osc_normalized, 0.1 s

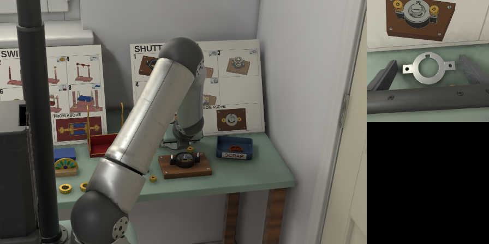R 328 579 18, 0 71 -70, 100 -1 0, 104. Camera -40 -990 995, 21 85 -49, 98 -22 4

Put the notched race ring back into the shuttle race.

[0.000, -0.001, -0.005, 0.000, 0.000, 0.000, -0.17]
